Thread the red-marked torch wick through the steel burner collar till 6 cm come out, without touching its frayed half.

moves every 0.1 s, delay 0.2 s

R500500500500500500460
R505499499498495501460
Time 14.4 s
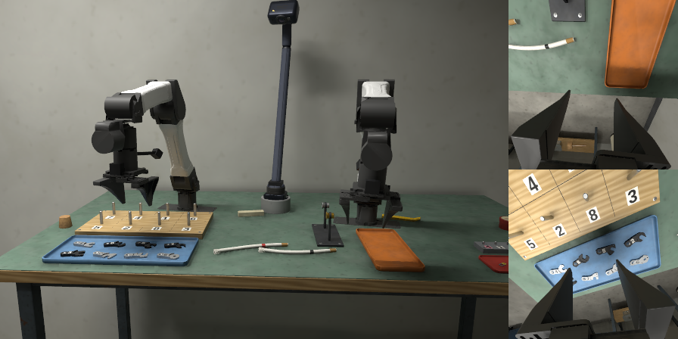C511 R421574510502600501596498474075 L562576472498600501597502475075

R514497496496488502471
R525495495494480502500
R536494493492473502500
R543492493491469501500
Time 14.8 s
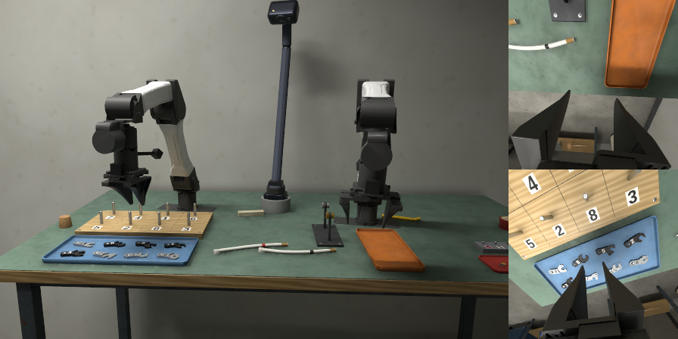C511 R422575509502600500597498476031 L562576472498600501597502475075

R544491492490468500500
R544492492490469499500
R545494493491468498500
R545495494492468498500
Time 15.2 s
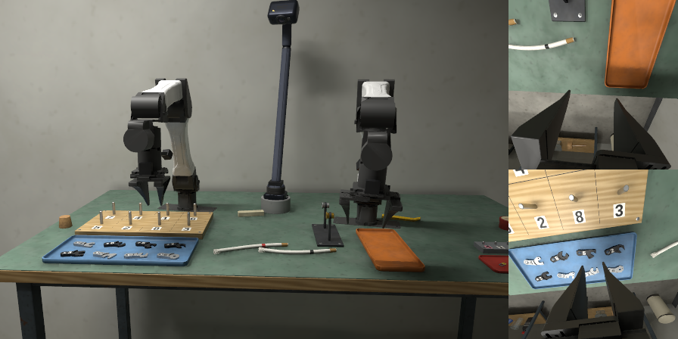C511 R435574508502600497600498504031 L562576472498600501597502475075

R546495494492468497500
R547497492493468497500
R548500489493468497500
R548502487494468497500
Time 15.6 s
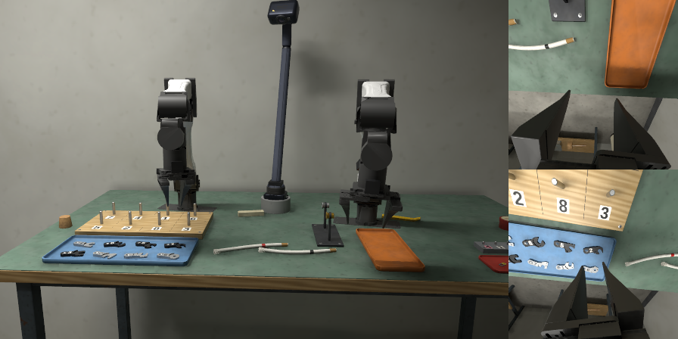C511 R448575506504600494595498532031 L562576472498600501597502475075

R549502487494468496500
R548503487495468496500
R549504486495468495500
R549506487495468495500
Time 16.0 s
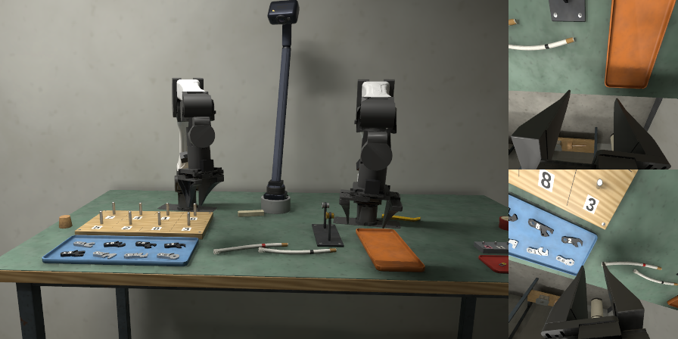C511 R462574506508599491579499561031 L562576472498600501597502475075

R549506489496468495500
R548506489496468495500
R549507489496468495500
R549509489496468494500
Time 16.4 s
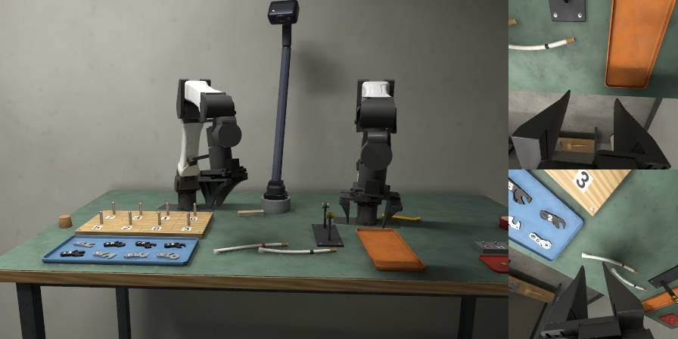C511 R473575505513599492562498579031 L562576472498600501597502475075

R549511490496468494500
R549514490496468494500
R550516489496467494500
R549519489496467493500
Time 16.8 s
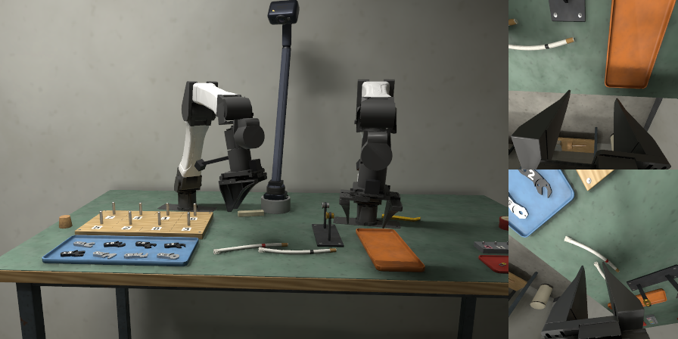C511 R485577504518598494538499592031 L562576472498600501597502475075

R548522490496467493500
R543529493498468494500
R537537497500469495500
R531541499501476496500
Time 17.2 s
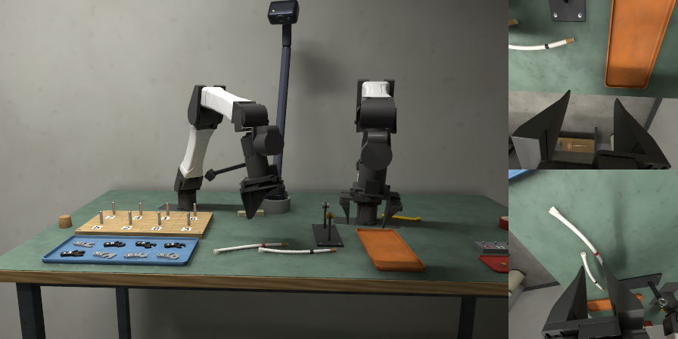C511 R496582503523597498511500599031 L562576472498600501597502475075

R525541500501485498500
R518535502502492499500
R511528505
hold
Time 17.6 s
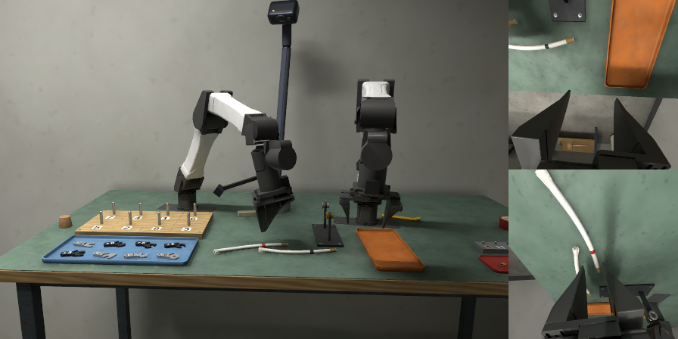C511 R504590502525597503491500600031 L562576472498600501597502475075

R505516504503498500500
hold
R505513504
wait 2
R505510499498498497500
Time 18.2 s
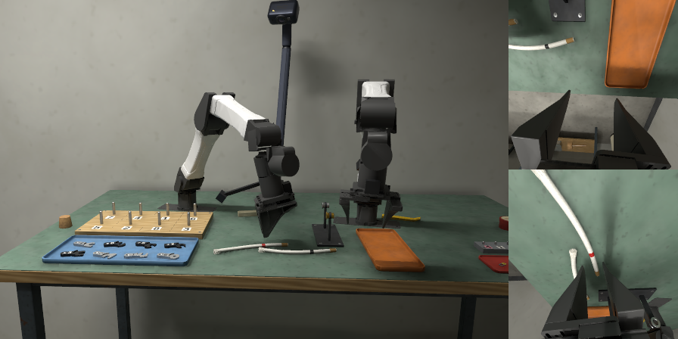C511 R505593503524597503490499599031 L562576472498600501597502475075

R507507491492497492500
R505510489490496490500
R502510492
R503509493493497492500
R502514494496498495476
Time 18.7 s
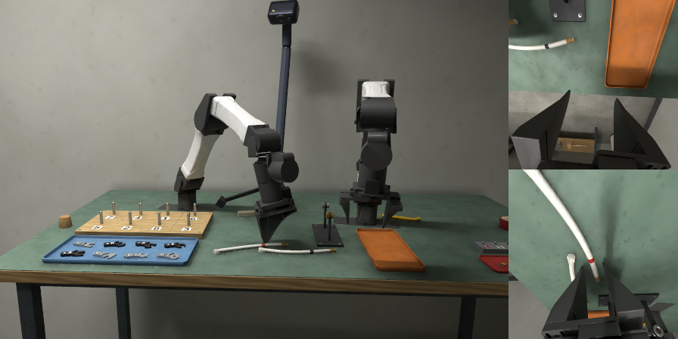C511 R504598503525597503490499599031 L562576472498600501597502475075

R501520496500499497500
R500520494499499498500
hold
hold
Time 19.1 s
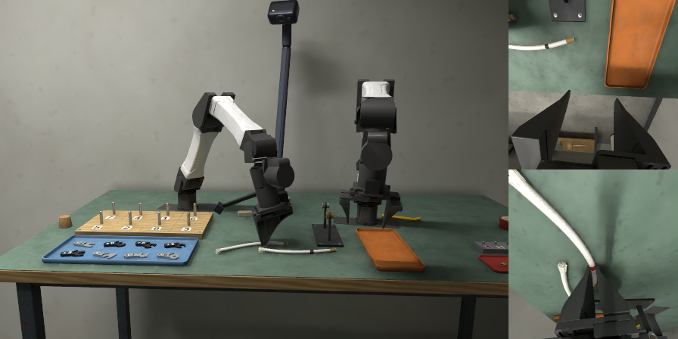C511 R503600505527596504488500599008 L562576472498600501597502475075

R500519490498499498497
R500514492498499499500 L505499500500498500500
R499495498498500500500 L522497497499493500500
R500472506499502501500 L542494495498486500500
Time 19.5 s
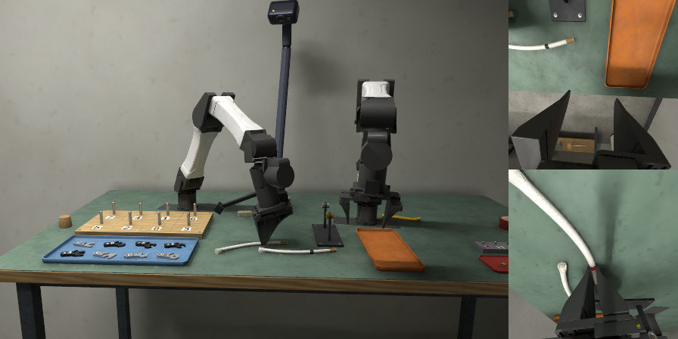C511 R503601505527596504488499599008 L562576472498600501597502475075

R505451516498505501500 L563491494497479501500
R513433528498508501500 L575488495496475501500
R525430539495511498500 L577485498495475501500
R538439549493512496500 L573483500493477500500
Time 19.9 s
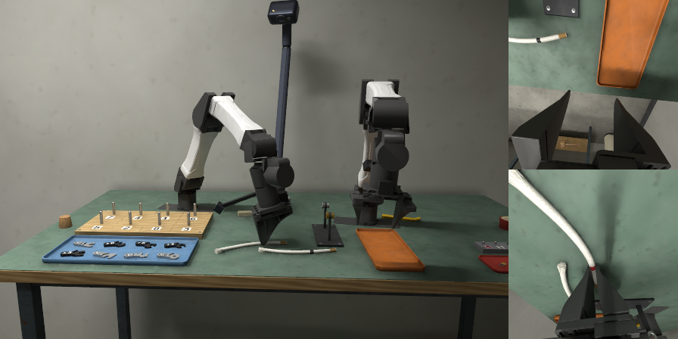C511 R503600507527596505489498599008 L570576470499600500600501491075

R539459558494512496500 L570483502493478500500
R536481561498513498500 L569484504493478500500
R534501556501513501500 L570484505493478500500
R535509544502512503500 L571483505492477499500
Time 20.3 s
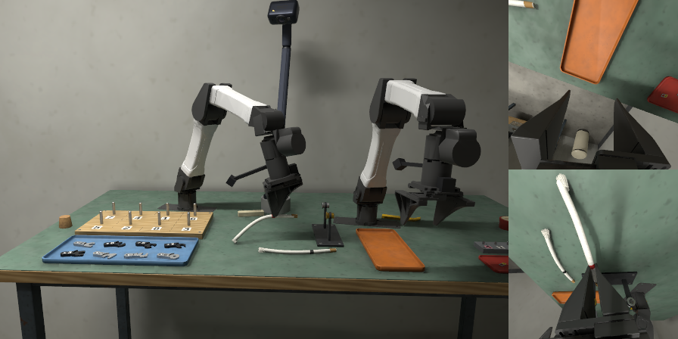C511 R513582518530595498494504600008 L594574469499600498599501512075

R530507533501510503500 L571482505491478498500
R522507525502507504500 L568485506492479498500
R514507514501505504500 L560490507494481499500
R508505505 L548495506496485500500
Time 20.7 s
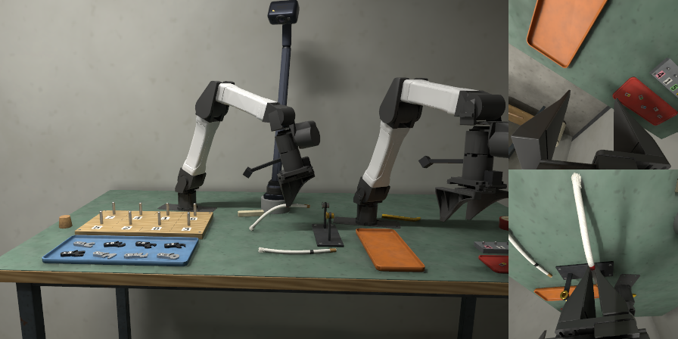C511 R523582536529596499500501600008 L616572472502600494593501537075

L530501503498491501500
hold
L504505498
hold
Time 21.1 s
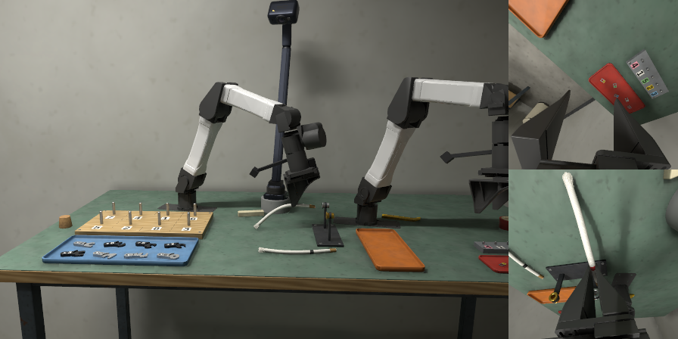C511 R526583539527596499502500600008 L633568476507599489584500554075

hold
R507504495498501500500
R512504490496500497500
R516504487495500496500
R519504485494500494500
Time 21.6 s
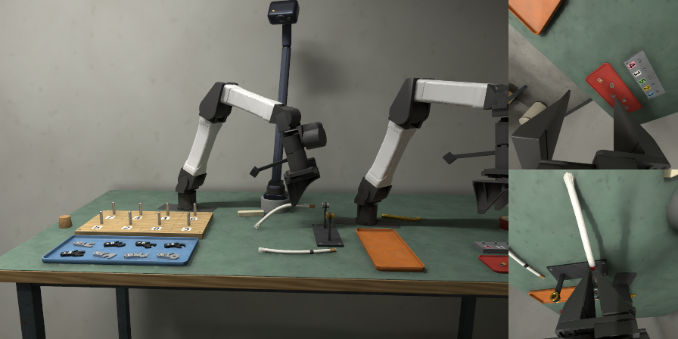C511 R526583539527596499503500600008 L634569476507599489584500555075

R517504486
hold
R510504491
hold
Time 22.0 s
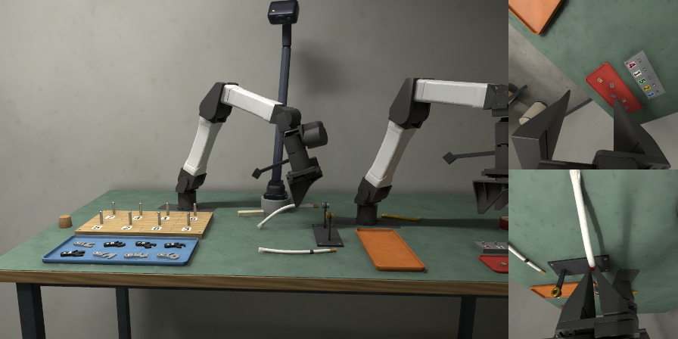C511 R529583537531595496503503600008 L634569476507599489584500555075

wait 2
R509504496499499498500
R513504498501499496500
R515503498501498495500
R516503497500498495500
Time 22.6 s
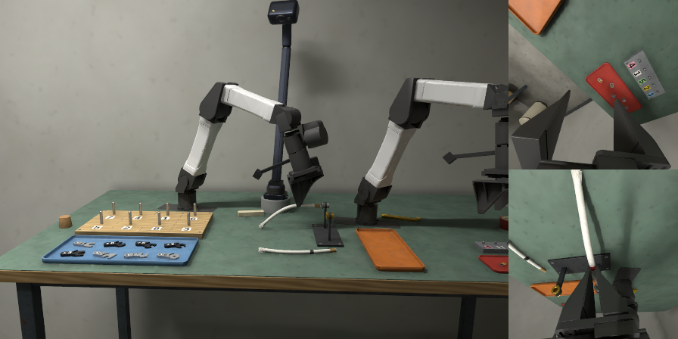C511 R530583537532595496503503600008 L634569476507599489584500555075

R517503497500498494500
R518503497500498494500
R516503498501498494500
hold
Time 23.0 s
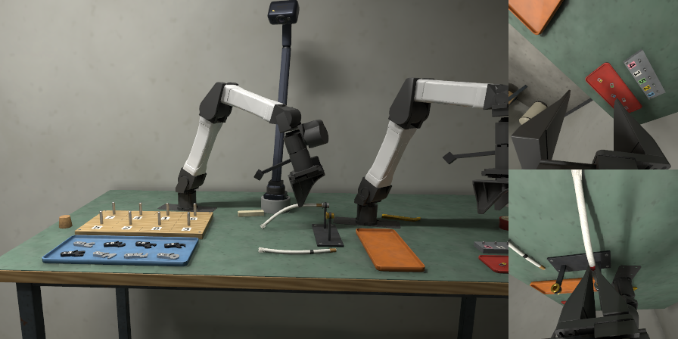C511 R532583537535593496503503600008 L634569476507599489584500555075

hold
hold
hold
hold
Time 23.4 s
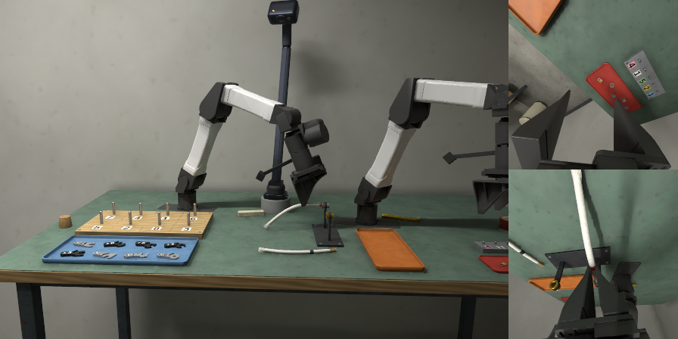C511 R533582536538592496502503600008 L634569476507599489584500555075

R506505501501501502500
R506505502501502506500
R510505502501503507500
R514505503501503508500 L500503496
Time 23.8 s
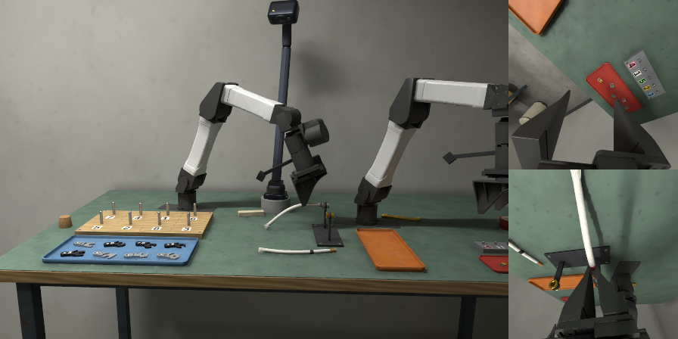C511 R534582536539592496502503600008 L634569476507599489584500555075

R516505504501503507500
R516505504
R516505503
R513505502500502504500
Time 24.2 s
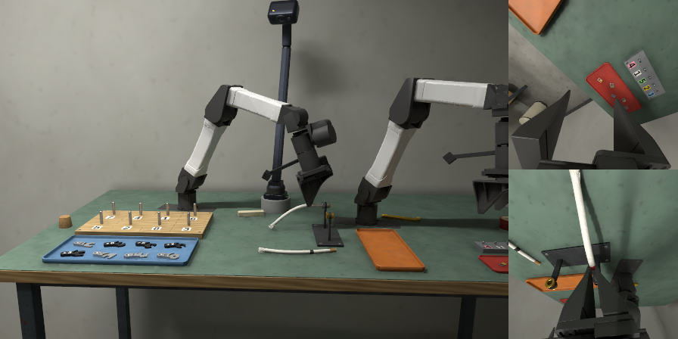C511 R538582536535593496503503600008 L634569476507599489584500555075

R509505502
R505505502
hold
hold
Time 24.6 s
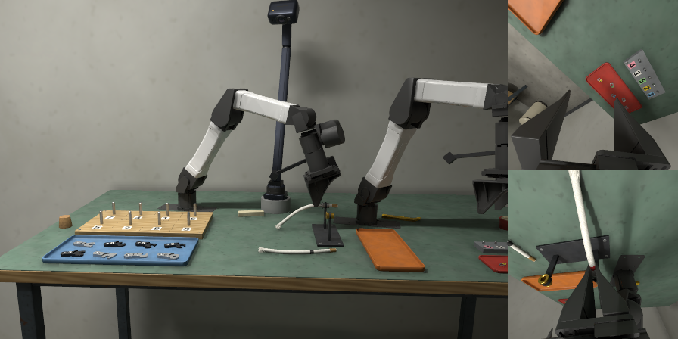C511 R542582536534594496504503600008 L634569476507599489584500555075

hold
hold
R503505502501501502531
R507505502501500500500
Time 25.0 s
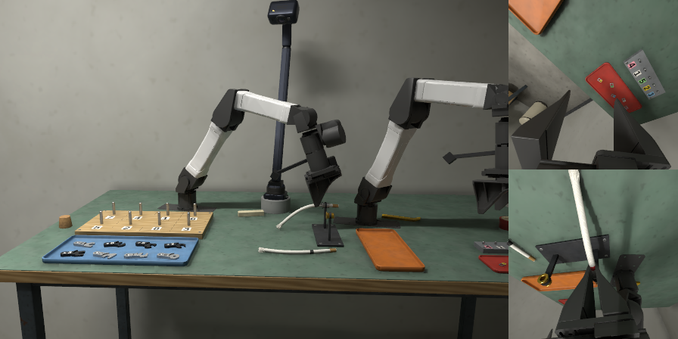C511 R543582536534594496504503600008 L634569476507599489584501555075

R523504502503500494500
R540504502505499487500
R552504502506499483500
R557505501507500482500
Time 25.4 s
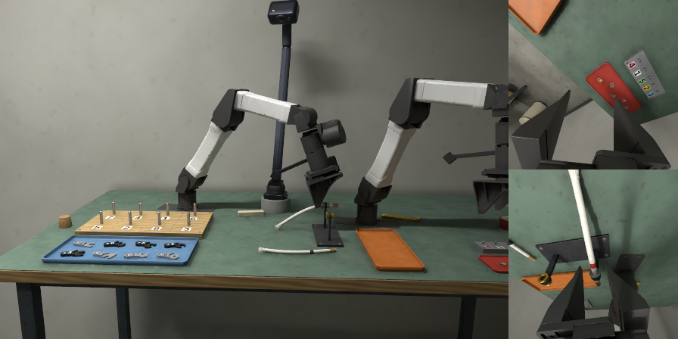C511 R543582536534594496505503600039 L634569476507599489584501555075

R549506501506500485500
R539506502
R527506503
R519505504503500495500
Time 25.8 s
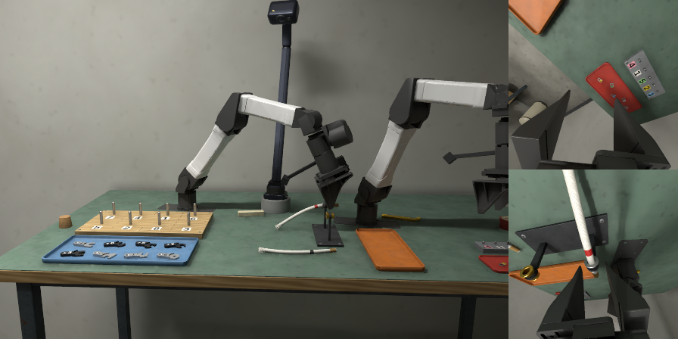C511 R554583535545589500505498600039 L634568476507599489584501555075

hold
hold
R512504503501499497468
R514504502501499496500
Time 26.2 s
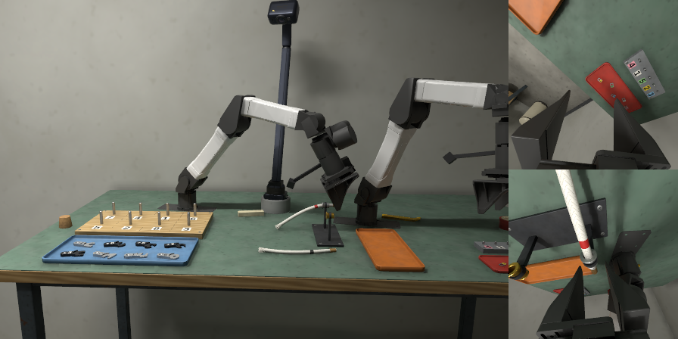C511 R558583535549587501505496600039 L634568476507599489584501555075

R520504503501499492500
R527505505501499489500
R533509505502499487500
R534514507502499487497
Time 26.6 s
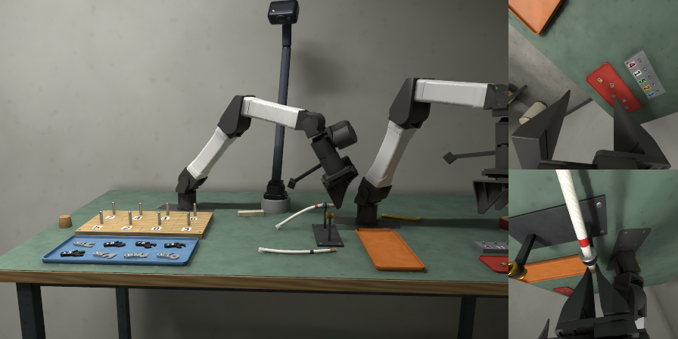C511 R559583535551586501505496600009 L634568476507599489584501555075

R530514507
R523515508503499493500
hold
hold
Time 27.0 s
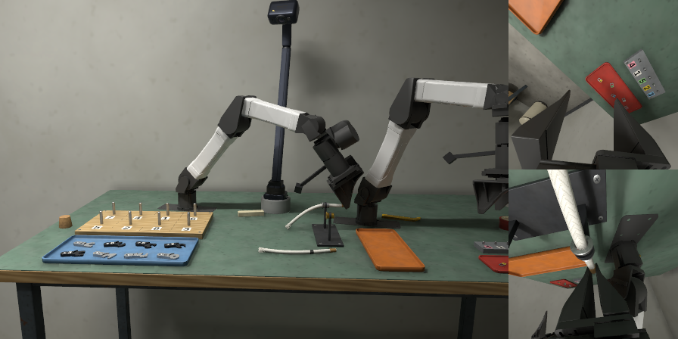C511 R566583535560580500504496600008 L634568476507599489584501555075

hold
hold
hold
hold
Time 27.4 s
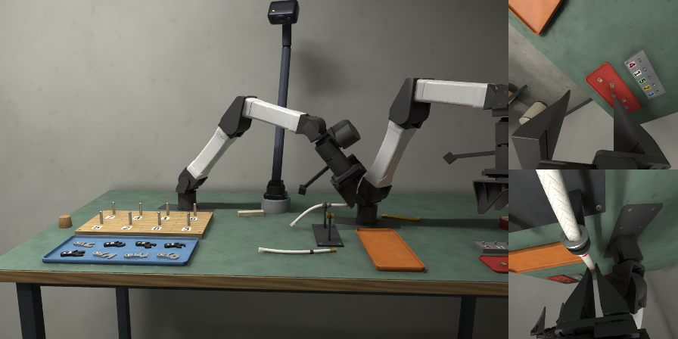C511 R569582535563578500504496600008 L634568476507599489584501555075

hold
R501519509504499502530
R498516509504498503500
R492496508503498502500
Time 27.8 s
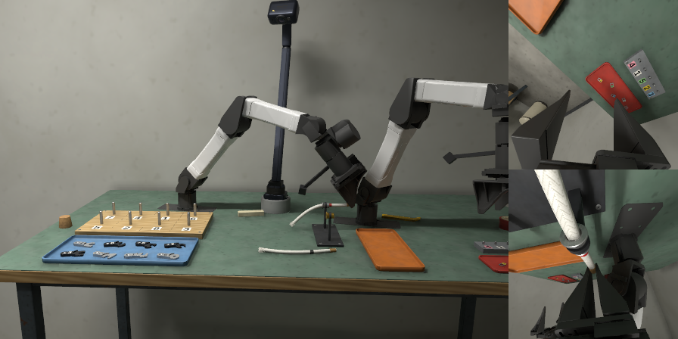C511 R569582535563577500504496600008 L634568476507599489584501555075

R485472505502498501500
R477450505501498501500
R473428503500498499500
R479415500497498494500
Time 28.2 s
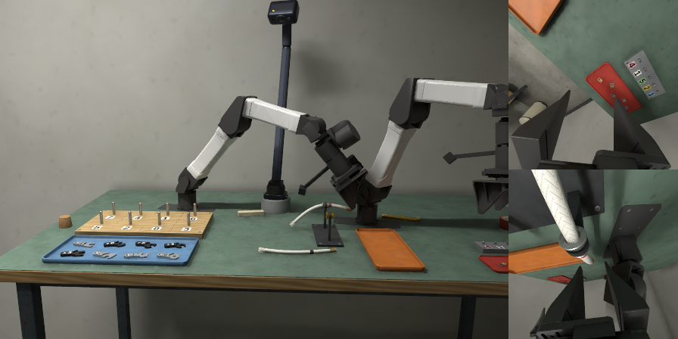C511 R568582535563578501504495600038 L634568476507599489584501555075

R486414496495499490500
R489434496
hold
R492481501
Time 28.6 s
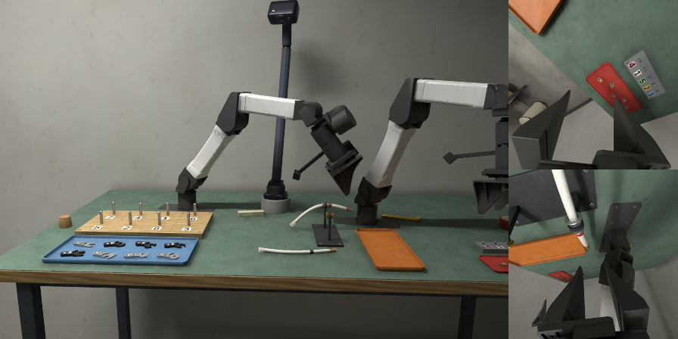C511 R563566535564577501503497600038 L634568476507599489584501555075

hold
hold
hold
hold
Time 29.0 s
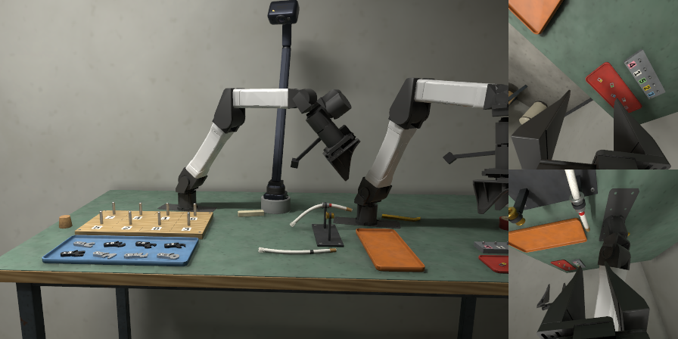C511 R562561535565576500504497600038 L634568476507599489584501555075

hold
hold
hold
hold
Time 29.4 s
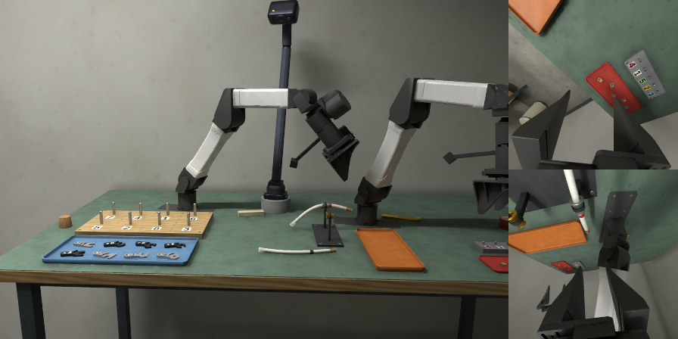C511 R562562535564577500504497600038 L634568476507599489584501555075

hold
hold
hold
hold
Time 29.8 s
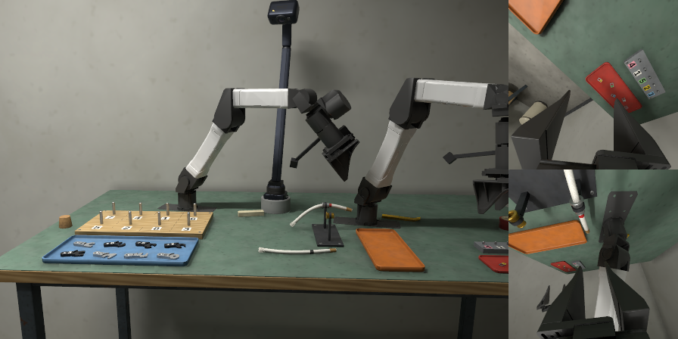C511 R562562535564577500504497600038 L634568476507599489584501555075

done
